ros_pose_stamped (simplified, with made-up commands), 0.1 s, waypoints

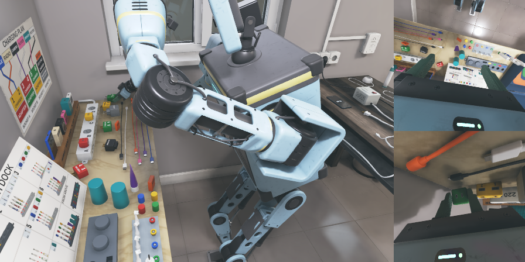R 524 -741 836, 67 -38 -64, 34 92 -19, 36. L 364 -35 1267, 0 0 -100, 0 100 0, 110. Base. Camera 393 700 1580, -20 -79 -58, -97 23 2
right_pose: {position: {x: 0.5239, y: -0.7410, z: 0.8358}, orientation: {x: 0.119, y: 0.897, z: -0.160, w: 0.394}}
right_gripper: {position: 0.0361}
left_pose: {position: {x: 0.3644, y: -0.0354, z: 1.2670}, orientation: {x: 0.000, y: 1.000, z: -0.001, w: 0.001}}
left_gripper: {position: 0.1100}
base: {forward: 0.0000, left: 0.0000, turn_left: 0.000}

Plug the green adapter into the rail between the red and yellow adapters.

right_pose: {position: {x: 0.5130, y: -0.7103, z: 0.8678}, orientation: {x: 0.121, y: 0.896, z: -0.159, w: 0.396}}
right_gripper: {position: 0.0266}
left_pose: {position: {x: 0.3644, y: -0.0348, z: 1.2662}, orientation: {x: 0.000, y: 1.000, z: 0.000, w: 0.000}}
base: {forward: 0.0004, left: 0.0006, turn_left: 0.000}
